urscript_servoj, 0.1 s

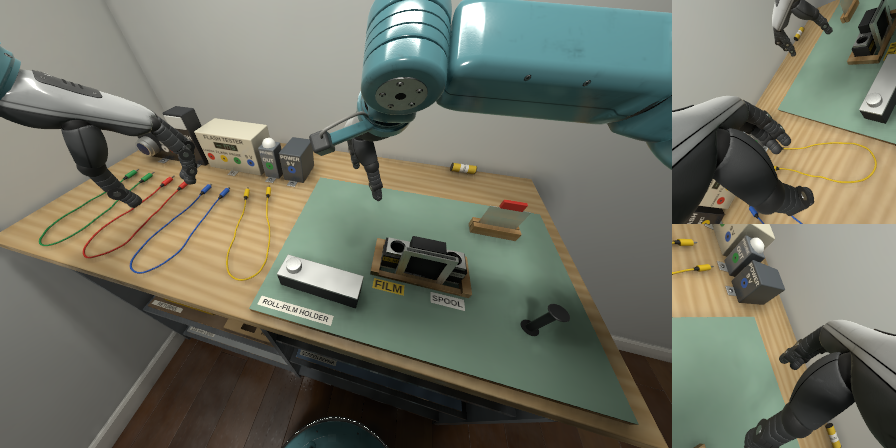R joints 122 21 -88 107 69 -90 66, 542 -44 148, 6 -20 -98, 96 27 1, 83, tips 15 -3 125, 21 94 128, 4 96 126. L joints 78 53 -16 125 91 -107 18, 444 246 195, 0 0 -100, -75 66 0, 53, tips 15 -13 124, 21 -81 125, 4 -81 126. Torso joints 173. Base. Head 2 48. Camera 208 2 384, 67 2 -74, 3 -100 0
servoj([2.1301, 0.3702, -1.5337, 1.8666, 1.2039, -1.5716, 1.1491]) # right
rq_move(33) # right
set_thumb([0.015, -0.003, 0.125]) # right
set_index([0.021, 0.094, 0.128]) # right
set_middle([0.004, 0.096, 0.126]) # right
servoj([1.3608, 0.9181, -0.2865, 2.1738, 1.5953, -1.8625, 0.3208]) # left
rq_move(113) # left
set_thumb([0.015, -0.013, 0.124]) # left
set_index([0.021, -0.081, 0.125]) # left
set_middle([0.004, -0.081, 0.126]) # left
set_torso([0.173])
set_base([0.000, 0.000, 0.0000])
set_head([0.0269, 0.8321])

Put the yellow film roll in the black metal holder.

servoj([2.1146, 0.4779, -1.5465, 1.8799, 1.1781, -1.4910, 0.9217]) # right
rq_move(31) # right
set_thumb([0.015, -0.004, 0.125]) # right
set_index([0.021, 0.098, 0.125]) # right
set_middle([0.004, 0.097, 0.126]) # right
servoj([1.3614, 0.9175, -0.2879, 2.1741, 1.5945, -1.8631, 0.3213]) # left
set_thumb([0.015, -0.012, 0.124]) # left
set_middle([0.004, -0.082, 0.125]) # left
set_base([0.000, 0.000, -0.0003])
set_head([0.0296, 0.8320])
